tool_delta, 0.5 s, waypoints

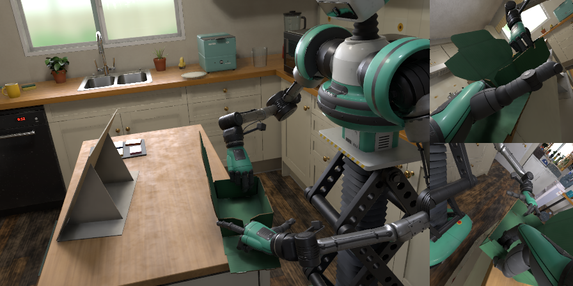R 52 615 1066, -3 99 10, 22 10 -97, 9, tips 17 31 123, 24 55 123, 6 54 123, -10 41 59, -22 41 53. L 39 668 830, -38 82 42, 62 56 -54, 16, tips 124 -13 34, 21 -44 63, 6 -43 62, -18 -142 100, -24 -37 54. Base. Camera 1516, -3 39 92, 100 8 0

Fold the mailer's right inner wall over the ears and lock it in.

R500500500500500500491t500506498i499497499m500500500r500501499l501500501 L508495504500500501501t500502502i500500500m499502501r501497496l500499501 B500500500
